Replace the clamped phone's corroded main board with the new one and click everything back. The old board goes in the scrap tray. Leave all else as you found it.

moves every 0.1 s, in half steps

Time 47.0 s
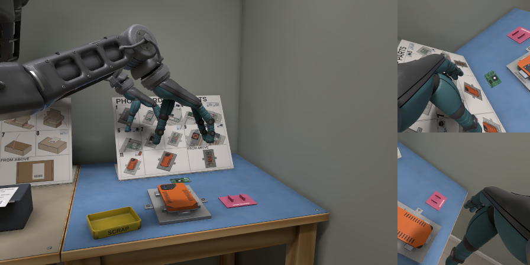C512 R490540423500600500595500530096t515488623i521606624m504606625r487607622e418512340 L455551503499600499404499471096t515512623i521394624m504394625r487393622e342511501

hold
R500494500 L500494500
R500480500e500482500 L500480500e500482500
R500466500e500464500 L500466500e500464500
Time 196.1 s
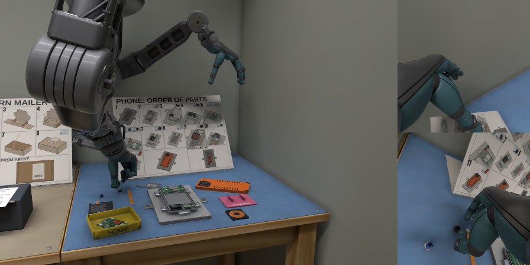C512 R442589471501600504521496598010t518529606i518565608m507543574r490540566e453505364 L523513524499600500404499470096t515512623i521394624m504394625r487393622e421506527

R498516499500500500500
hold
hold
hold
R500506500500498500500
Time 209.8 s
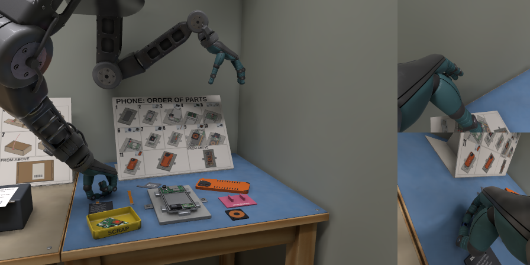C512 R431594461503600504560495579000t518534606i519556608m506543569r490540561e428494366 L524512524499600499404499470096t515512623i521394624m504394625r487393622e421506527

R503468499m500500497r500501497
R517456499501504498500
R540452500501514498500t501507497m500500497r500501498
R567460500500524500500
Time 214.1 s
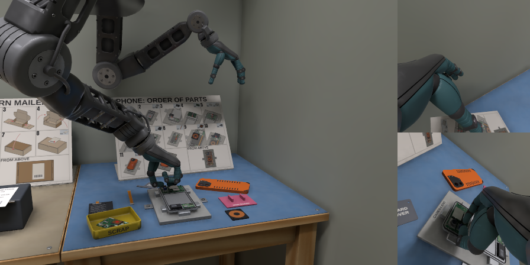C512 R477586460500600500595500530000t517536607i518558608m506543574r490540566e433498372 L524512524499600499404499470096t515512623i521394624m504394625r487393622e421506527

Rt500501500i500498500
Rt500502500
Rt500500499i500497499m500500499
Rt500502500i500499500m499500500
R500502500t500501499i500497499m500500499
R500506500t500501500i500501500m500500501
R500510500500502500500
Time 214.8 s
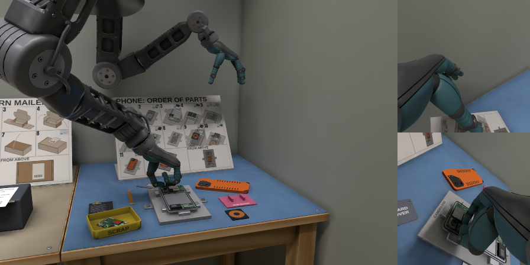C512 R477586460500600500595500530000t518538606i519555608m506543574r490540566e433498372 L524513524499600499404499470096t515512623i521394624m504394625r487393622e421506527

R500514500500504500500
R500516500500506500500
R502520501
R502522501498504499500t501503500i500498501m500500499r500500499
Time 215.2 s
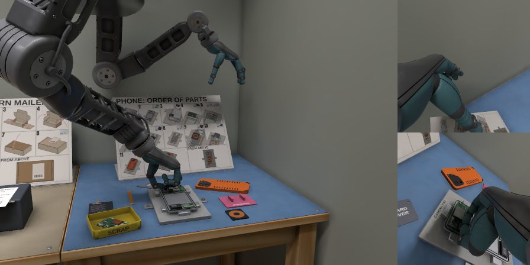C512 R477588461500600501596500527000t517537605i519555605m506543575r490540566e433499373 L523513524499600499404499471096t515512623i521394624m504394625r487393622e421505527

Rt501504500i500498501m500500497r500500497
R501512498497500501500
R499502497497496501500m500500497r500500497
R499486497500494500500m500500497r500501497
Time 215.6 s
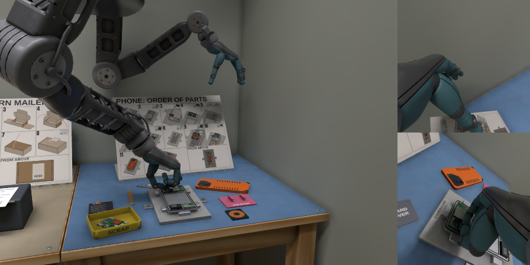C512 R477587461500600500596500527000t516537605i519554606m506543571r490540563e433499373 L523513524499600499404499470096t515512623i521394624m504394625r487393622e421506527

R499470497500494500500
R501474498t501499502i500503502m500500502r500500504
R500488500i499503501m500499504r500499505
Rt500498501
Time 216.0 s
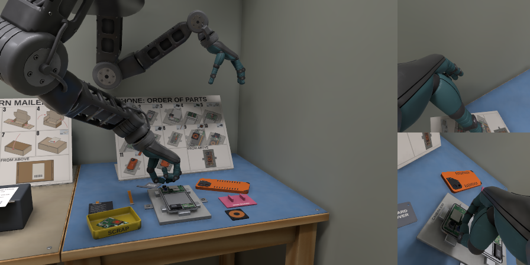C512 R477583460500600500596500530000t518539606i519555608m506543572r490540565e432498371 L524512524499600499404499471096t515512623i521394624m504394625r487393622e421506527

Rm500500502
Rm500501501
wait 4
R500492500
R498486499t500497500i500503500
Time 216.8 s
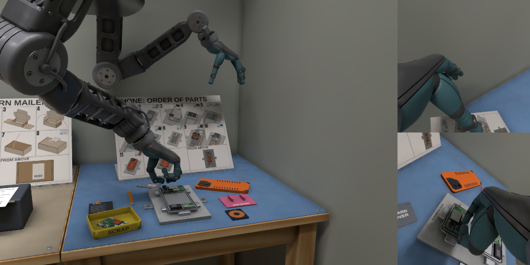C512 R477583460500600500596500529000t517538606i519556608m507543574r490540566e432497371 L524512524499600499404499470096t515512623i521394624m504394625r487393622e421506527

R487488494
R473494487t500494500i499506500
R458498481
R448500478t500494500i499505500
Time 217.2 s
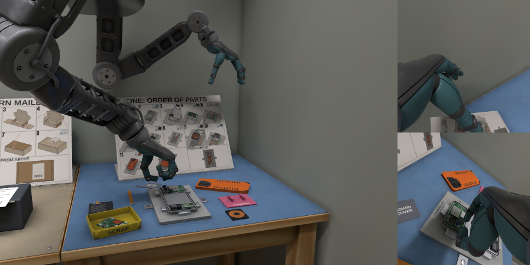C512 R472581458500600500596500529005t517533606i518562608m507543574r490540566e429495368 L524512524499600499404499471096t515512623i521394624m504394625r487393622e421506527

R443500476t500495500i499504500
R439500473t500494500i499505500
R439500473t500495500i500505500e504492468
R439502473t499494500i499506500e512498468
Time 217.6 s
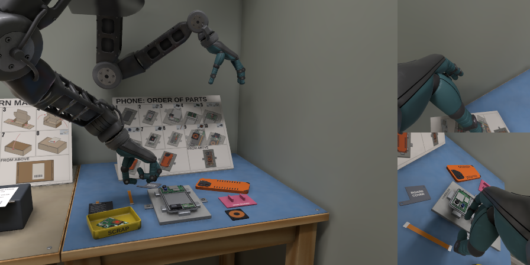C512 R459581453500600500596500529014t517526606i517567608m507543574r490540566e426492363 L523513524499600499404499471096t515512623i521394624m504394625r487393622e421506527

R443502474t499495500i499505500e504494474
R439500475t499494500i499505500
R437502474t500495501i500505500
R443504474498498499500t500495501i500505500
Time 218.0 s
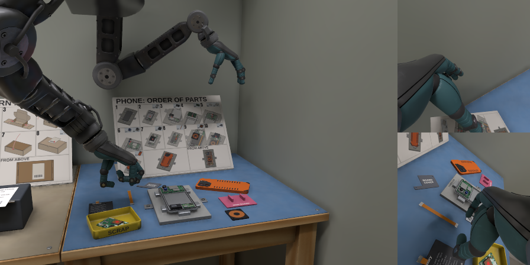C512 R447581447500600500596500529024t516520606i516574608m507543574r490540566e426489359 L523512524499600499404499471096t515512623i521394624m504394625r487393622e421506527

R449508476t499495502i499505501
R456516480500500500500t499495502i499505503
R465524485t499495505i499505505
R474528490t499495506i499505506
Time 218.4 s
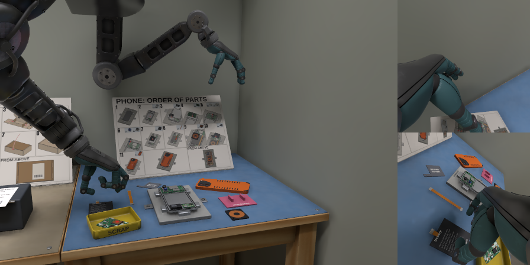C512 R438584443500600500595500530033t516514609i515581611m507543574r490540566e425488358 L523513524499600499404499471096t515512623i521394624m504394625r487393622e421506527

R485528495
R495526496i500501502
R500520500
R500514500
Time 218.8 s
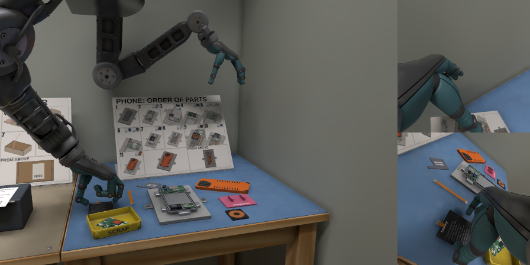C512 R436590442500600500595500530038t515510614i515584615m507543574r490540566e425490360 L524512524499600499404499470096t515512623i521394624m504394625r487393622e421506527

R500508500
hold
R500500500
hold
hold
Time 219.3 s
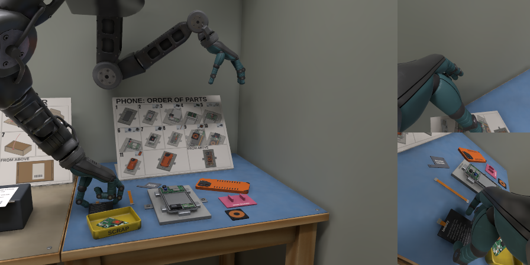C512 R436590442500600500595500530038t515510614i515584615m507543574r490540566e426490360 L523513524499600499404499470096t515512623i521394624m504394625r487393622e421506527

hold
R500504500
R500508500
R499510502
R499508502t500502498i500499499
